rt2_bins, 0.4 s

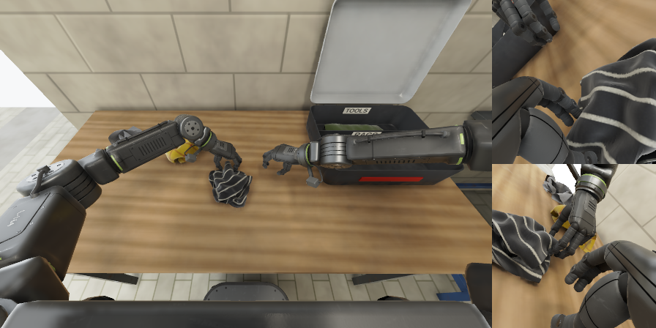R 474 -87 83, 13 22 -97, 48 84 26, 34, tips 13 16 105, 20 63 105, 5 63 105, -8 34 56, -18 33 50. L 513 65 38, 0 0 -100, -3 100 0, 37, tips 13 -15 104, 20 -64 105, 5 -65 105, -8 -34 55, -18 -33 50. Base. Head 0 52. Camera 129 0 550, 61 0 -79, 0 -100 0

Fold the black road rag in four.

0 128 128 128 128 128 128 147 128 128 128 128 128 128 128 128 128 128 128 128 128 128 128 128 128 128 128 128 128 180 129 123 128 128 132 128 128 132 128 128 128 128 129 128 128 128 128 128 128 128
